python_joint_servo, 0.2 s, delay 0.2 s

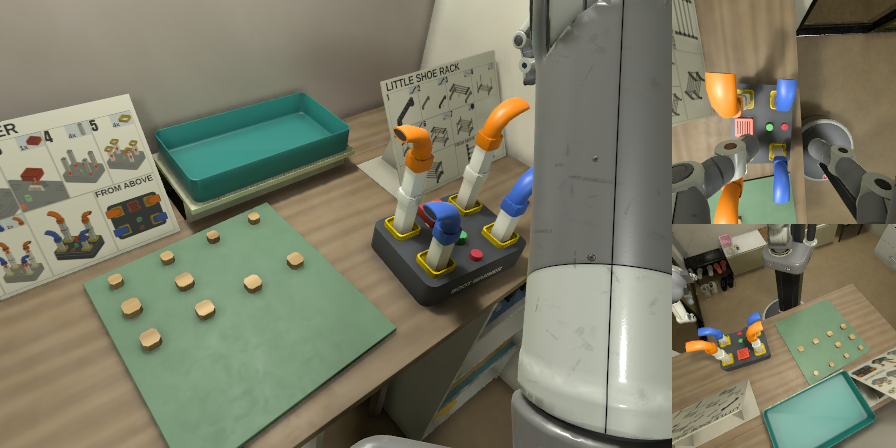R joints -16 37 -37 56 -24 110 92, 700 -72 418, 0 -17 -99, -78 -62 11, 51, tips 0 -38 175, 30 123 159, 0 36 178, -30 125 157. Torso joints 843. Camera -29 191 706, 73 6 -69, 16 -98 8
arm.servo_j([-0.285, 0.654, -0.639, 0.972, -0.417, 1.923, 1.603])
arm.gripper.move(0.051)
arm.move_thumb(0.000, -0.038, 0.175)
arm.move_index(0.030, 0.123, 0.159)
arm.move_middle(0.000, 0.036, 0.178)
arm.move_ring(-0.030, 0.125, 0.157)
torso.move(0.843)

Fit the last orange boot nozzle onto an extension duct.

arm.servo_j([-0.300, 0.608, -0.650, 1.032, -0.433, 1.907, 1.597])
arm.move_index(0.030, 0.125, 0.156)
arm.move_middle(0.000, 0.037, 0.178)
